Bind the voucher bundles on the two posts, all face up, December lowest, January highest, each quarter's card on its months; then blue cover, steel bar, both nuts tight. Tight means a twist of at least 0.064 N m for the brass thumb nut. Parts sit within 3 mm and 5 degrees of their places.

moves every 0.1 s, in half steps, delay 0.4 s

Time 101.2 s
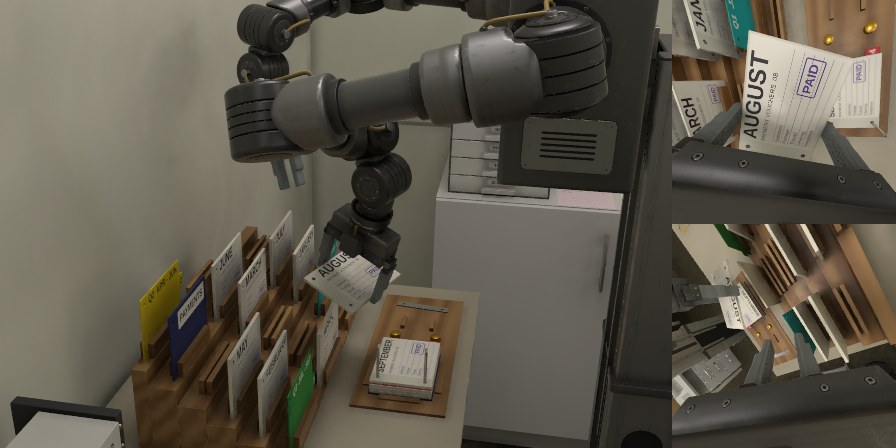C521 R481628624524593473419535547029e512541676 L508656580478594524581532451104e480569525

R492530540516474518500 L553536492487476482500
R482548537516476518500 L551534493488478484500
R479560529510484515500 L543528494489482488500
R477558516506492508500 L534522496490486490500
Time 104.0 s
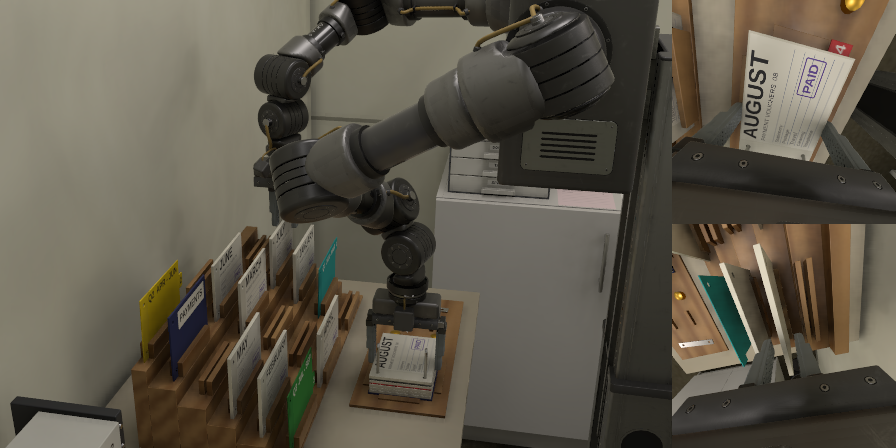C521 R475655642500600500402500517029e512551676 L532690573500600500598500482104e494593533

hold
hold
hold
hold
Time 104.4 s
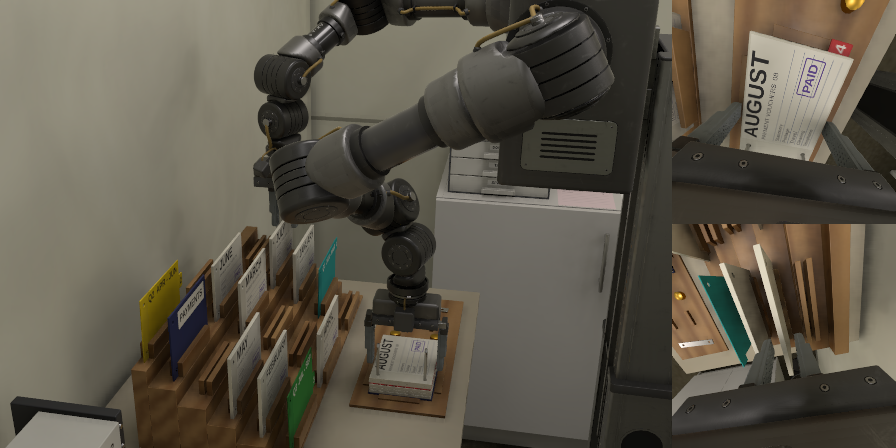C521 R475655641500600500402500517029e512551676 L532690573500600500598500482110e494593533

hold
R502474499 L502474499
R502444499 L502446499
R500416500 L500422500
R502400499499500498500 L497408500500502500500e476436517
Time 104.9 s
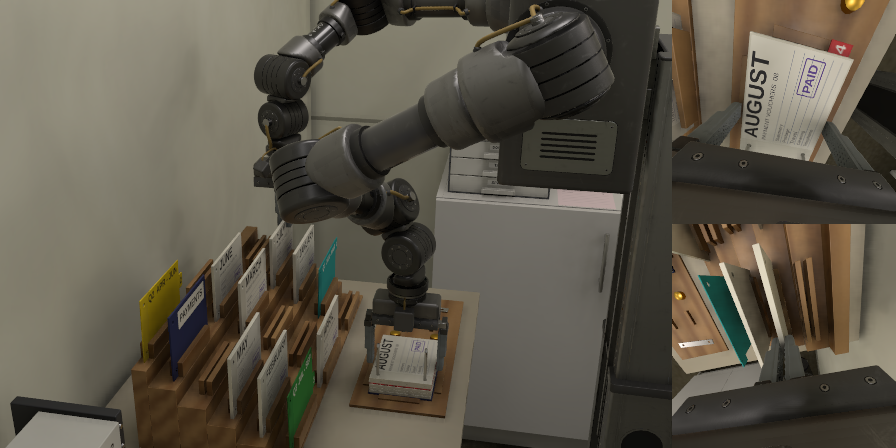C521 R475655642500600500402500517005e512551676 L532690573500600500598500482110e494593533

R503392493498502497500 L486402500503508505500e469408525
R505400487495506493500 L471410501508516511500e470400524
R508430473491514487500 L458426500510522515500e473414507
R510466459487522482500 L450442499513524518500
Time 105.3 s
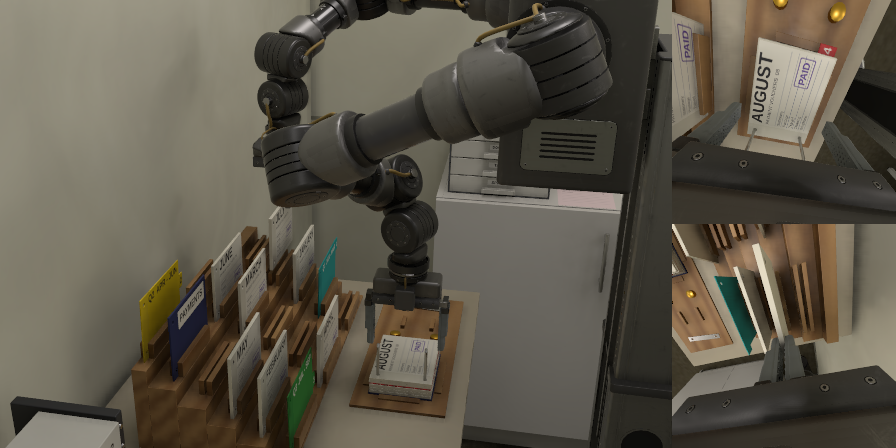C521 R475642642499600500402499517005e513544678 L532678573500600500598500482110e491587534

R510492449485526479500 L447450498514524520500
R511502446485526479500 L447452498514526520500
R513504449485526479500 L448450500514526520500
R512504452483526480500 L450450501513526518500
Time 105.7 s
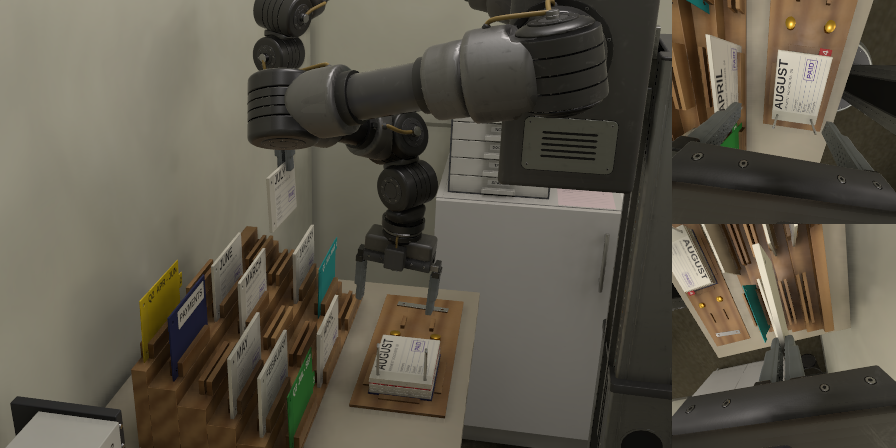C521 R476624638506600495403507524005e515532679 L525660573492599507595510470110e485568538

R513502449483526480500 L451450503514526520500
R513502449483526480500 L450450501514526520500
R510502449485526479500 L450450499514526520500
R510502449485526479500 L450448499514526520500
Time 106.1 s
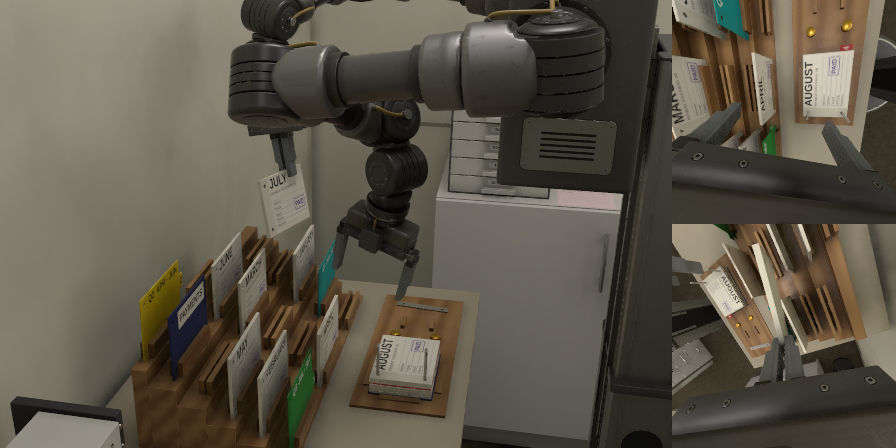C521 R479624626519596482412525541005e512535675 L514649572480596520585527455110e480558532

R510502449483526480500 L450448501516526518500
R510502449483526480500 L452450502516526518500
R510502449483526480500 L454450501514526520500
R510502449483526480500 L452450502514528520500
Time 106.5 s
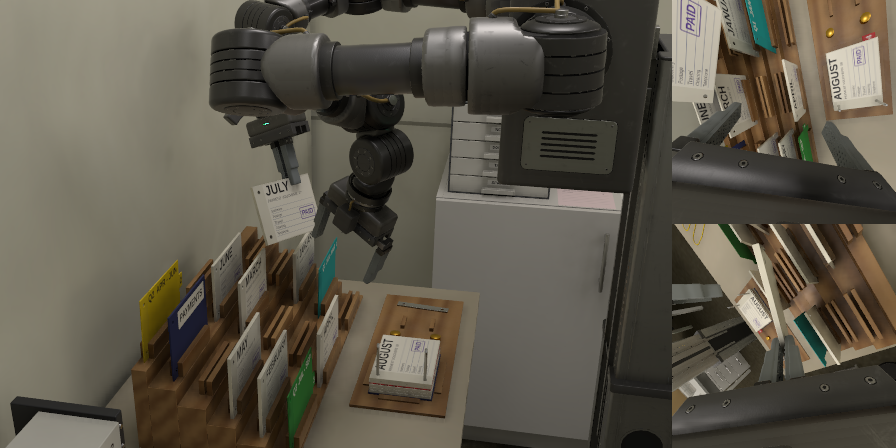C521 R481625616529590467427543553005e510542673 L503638573472590534570543443110e476552519

R510500451485526479500 L449466514516526518500
R509500450485526479500 L447484525514524517500
R505502459486522483500 L455508530508514511500
R505502472489516488500 L470522531505506507500
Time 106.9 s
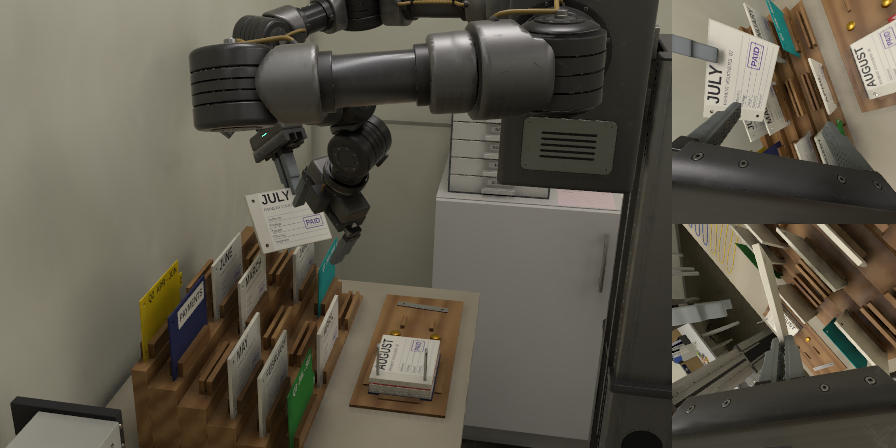C521 R484625605534580451446559559005e510550673 L493627573468581549551558436110e474551497

L487520524
R502498499
hold
R500498497500500500500 L503500498
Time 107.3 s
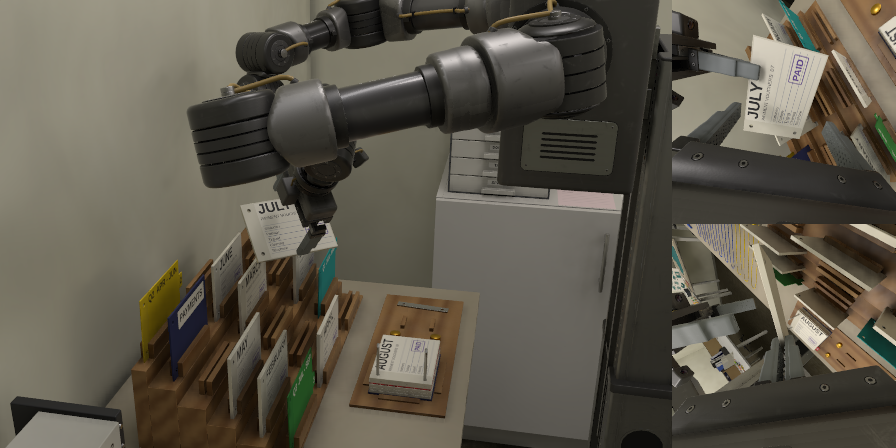C521 R485626595534570437465572561005e512559674 L482626578468574559535567435110e478560479

hold
R500500500
L497506507
L491518519502502499500
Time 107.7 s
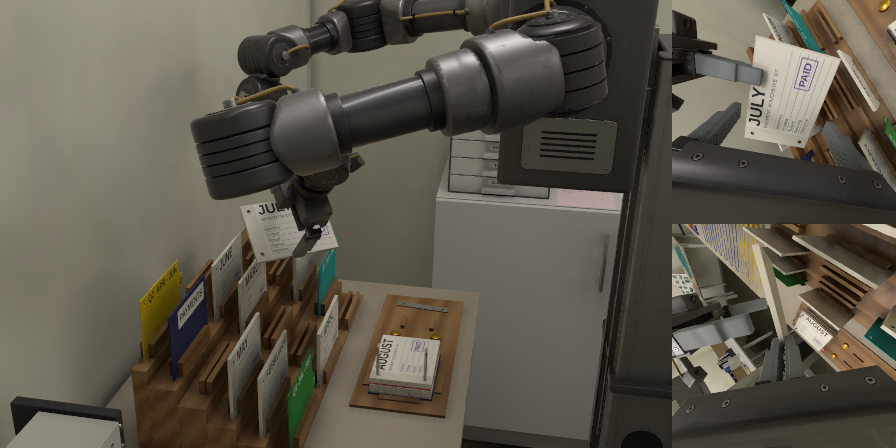C521 R486625594534568436468573560005e512561674 L481627580468573560535568435110e478564480

L488524521
L490520517
L495514511
L497508507
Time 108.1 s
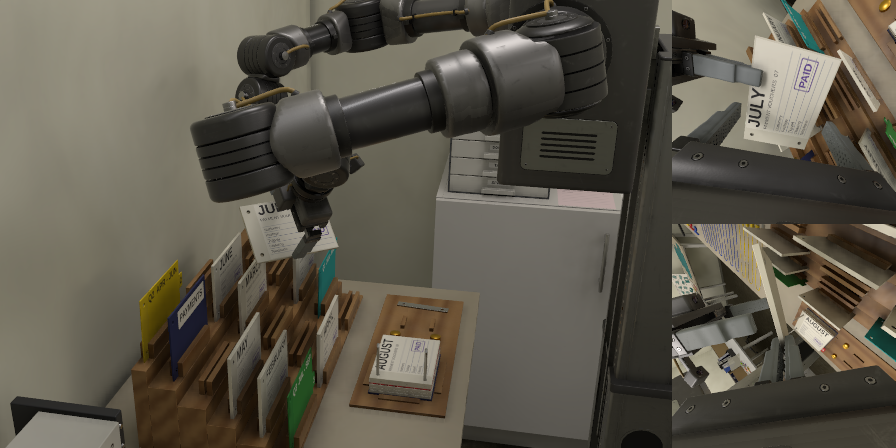C521 R485626594534568436468573560005e512561674 L481628581468573560535568435110e479565480

L498506504
L500502503
hold
L500500500501500502486
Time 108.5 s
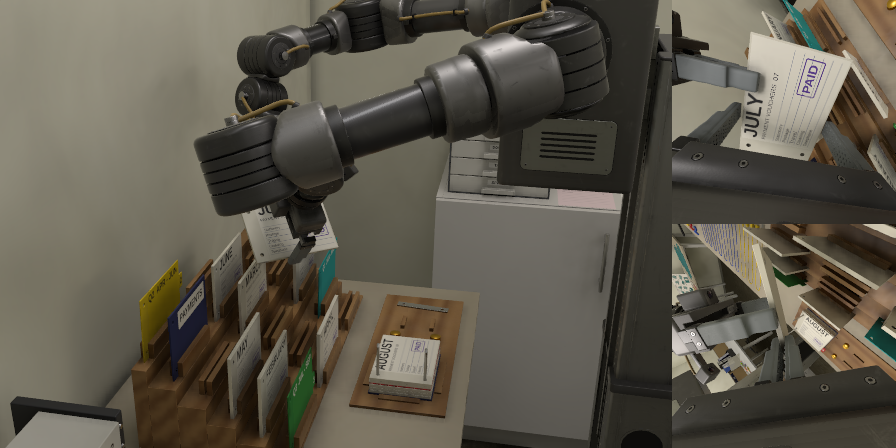C521 R485626594534568436468573560005e512561674 L479632584469573561534568436110e479569482

hold
L502500499500500500500
hold
hold
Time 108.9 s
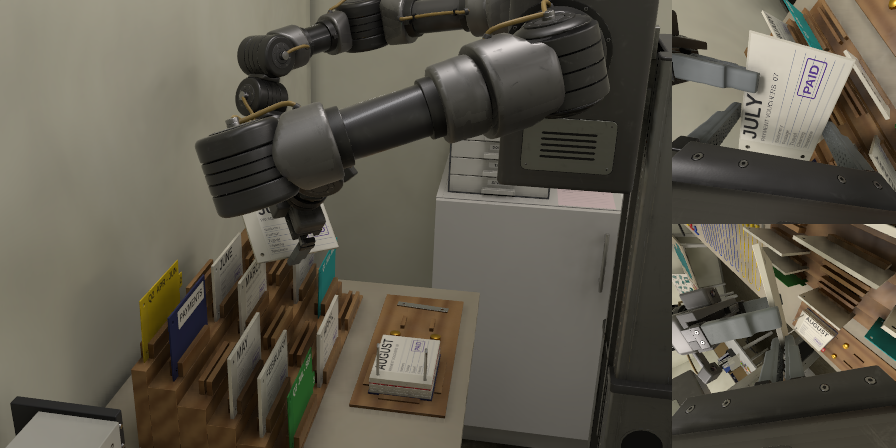C521 R485626594534568436468573560005e512561674 L479633584468573561534568436110e479570482

hold
R500500500500500500523
hold
hold
L500498500
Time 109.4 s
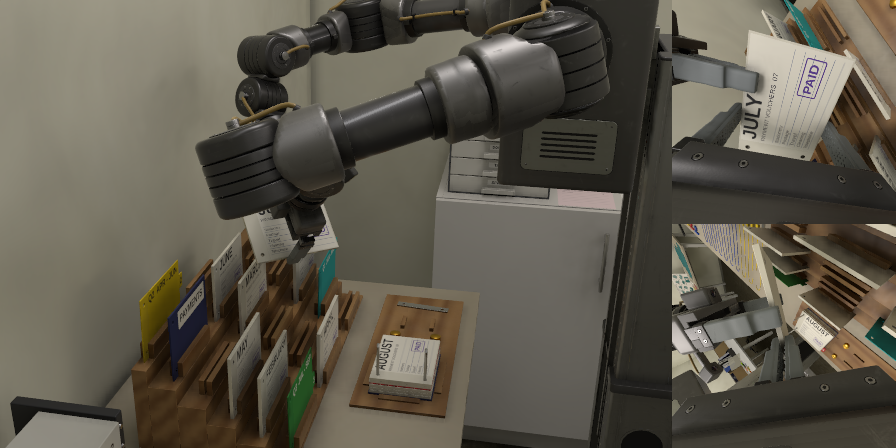C521 R486626594534568436468573560005e512561674 L479633584468573561534569436104e480570482

hold
hold
R497490510 L504504499499498498500
R489474525 L515510497497494495500
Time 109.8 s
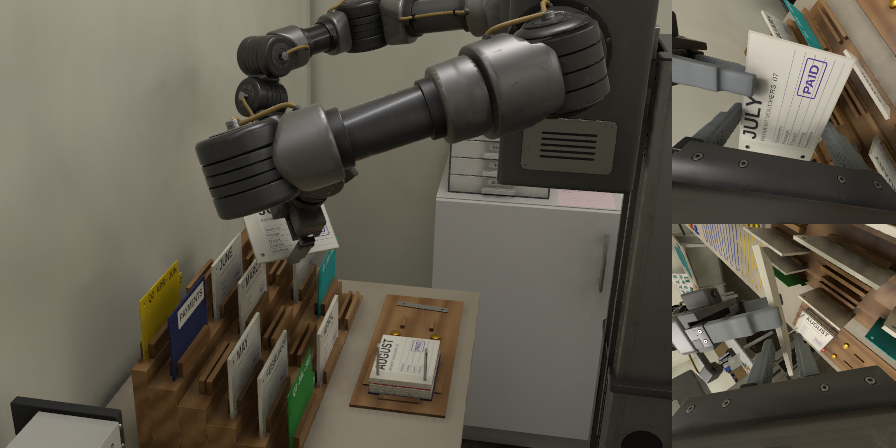C521 R485626594535568436468573560028e512561674 L479633584468573561534569436104e480570482

R487466541501496504500 L528520498493488490500
R494470551505488511500 L537528496489482488500
R506484550510480517500 L543532494488480486500
R518504539512476521500e502462513 L544534493488480486500
R524516527513474522500 L546536492488478484500
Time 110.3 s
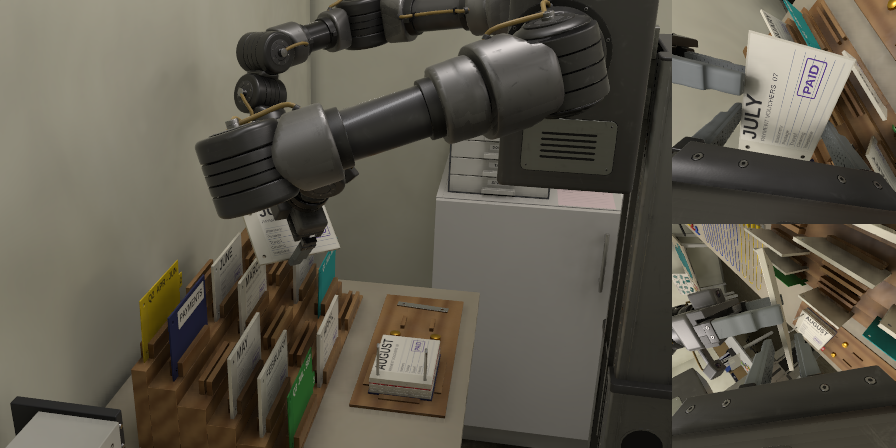C521 R484623596534568436468573560028e512559675 L480634584468574559536567436104e479571483

R525520524513476522500 L546534492488478484500
R524518527512476524500 L546534492487478485500
R524520527513474525500 L547534494487478485500
R524518527513474522500 L547534496487478485500e506496574
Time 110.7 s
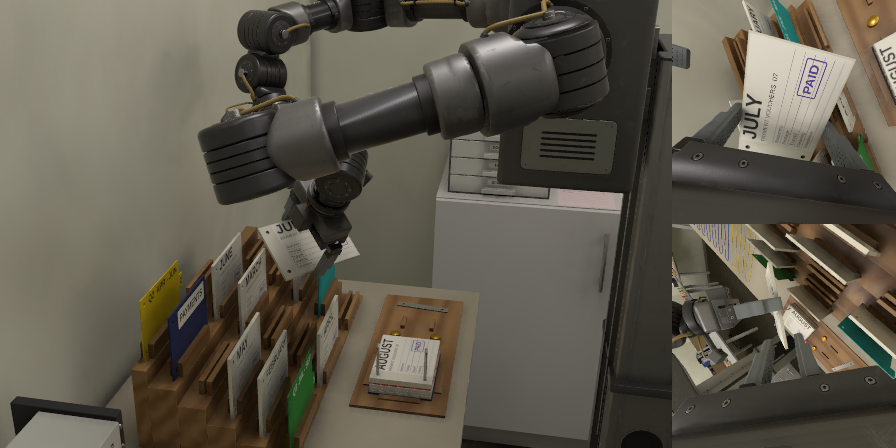C521 R485620606534576444452565559028e513550678 L489641583469581549552558437104e478571495

R523518525513476522500 L547534494488478484500e508484573
R523518525513476522500 L546534492488480484500e510482569
R525518524513474522500 L546534492488480484500e511484564
R523516525513474522500 L547532491488478484500e516496557
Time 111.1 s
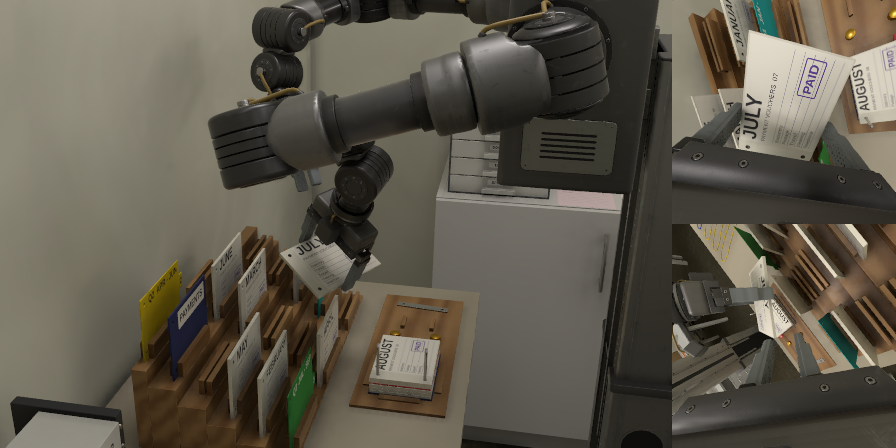C521 R490624612528586457431549553028e515547682 L498648581471588537568546442104e478572510

R521518527512474524500 L549532492487478485500e517506552
R520518525512476524500 L549534492487478485500e519506551
R522516524513476522500 L547532494488480484500e517504542
R522516524513476522500 L547532494488480484500
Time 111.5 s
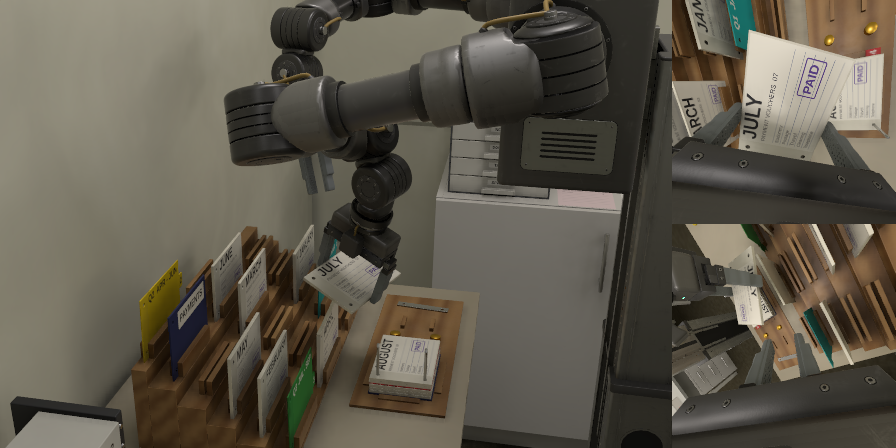C521 R495628617520593470415532543028e517545684 L508656580477594525581533451104e480569525

R522516524513474522500 L549532492488478484500
R522518524513474522500 L549532492490478485500
R522516524513476522500 L546530492490480485500
R521516522511478519500 L540526494491484487500
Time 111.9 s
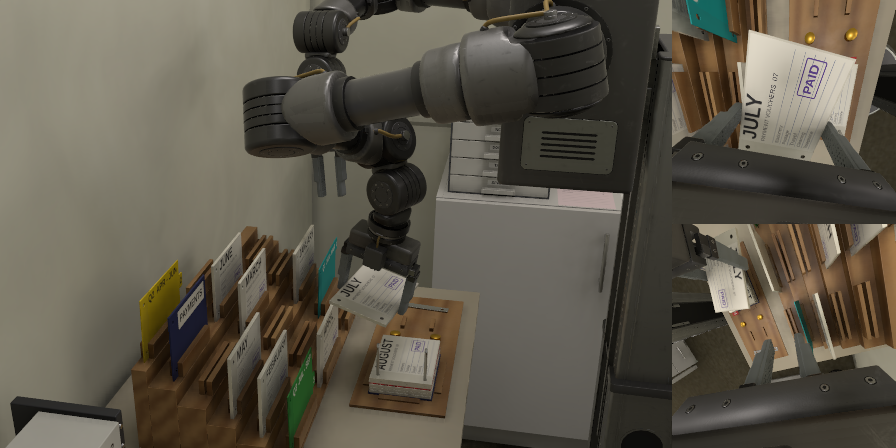C521 R499632623508598482405513528028e519544687 L518663579485598514591519462104e484570535

R514510517509482516500 L529518496493488490500
R508506511505488511500 L519512499495492493500
L507506500
hold
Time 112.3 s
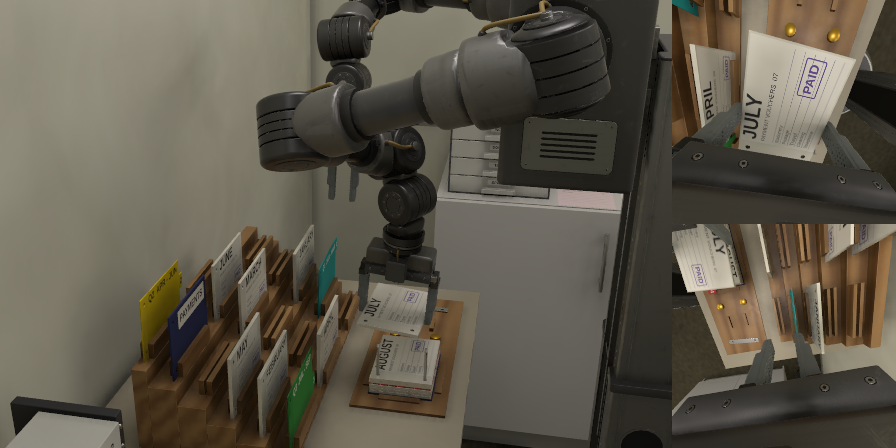C521 R504636628493599491401494510028e521545689 L529670577495600504597505476104e488578539

hold
R502500499
L499500491
L495502476
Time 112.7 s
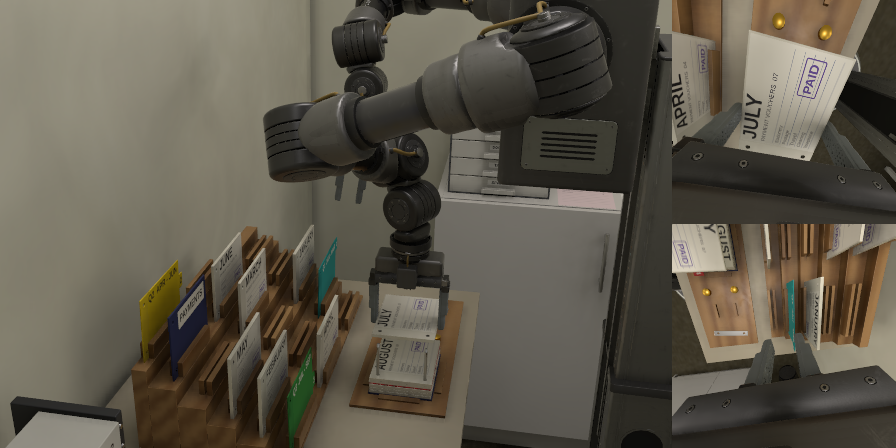C521 R506637631485599494401485500028e522546691 L533673577500600500598500482104e490581540

L495502472
R499500498 L496504483
L498506494
L500510500
